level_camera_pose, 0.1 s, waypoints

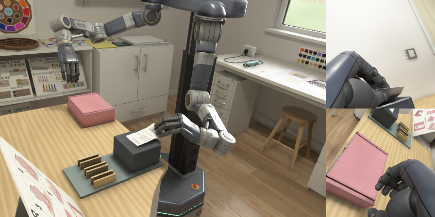R -347 432 1119, 0 100 0, 53 0 -85, 31, tips 15 24 125, 21 70 125, 4 69 125, -13 71 122, -28 73 109. L 33 460 805, -95 31 4, 31 92 24, 0, tips 15 -41 124, 21 -52 126, 4 -55 125, -12 -53 121, -28 -50 109. Base. Camera 1389, 5 43 90, 99 -10 0
R413608530500600500553500415031t500500500i500500500m500500500r500500500l500500500 L508615451405531504531592524000t500500500i500500500m500500500r500500500l500500500 B500500500

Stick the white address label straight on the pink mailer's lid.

R414608530501600500553500415031i500500501 L510611452405532504532591525000t501490496i499507497m500503499
